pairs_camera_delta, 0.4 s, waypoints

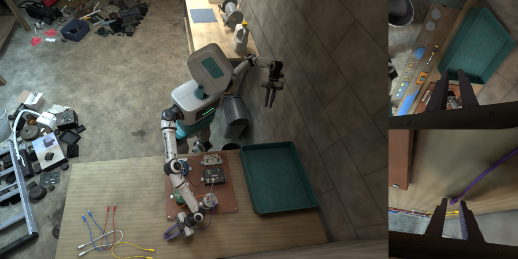R -162 634 1233, -75 61 28, 47 77 -43, 26. L 503 -163 1405, -5 91 40, 72 31 -62, 20. Base. Camera 1411, 6 -51 -86

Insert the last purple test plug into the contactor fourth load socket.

R: position x=+0 y=+3 z=+4 rotation rx=-0.1 ry=-0.1 rz=-0.2 | L: position x=+0 y=+0 z=+0 rotation rx=+0.1 ry=-0.1 rz=+0.0 | base forward=+0 left=+0 turn_left=+0.0
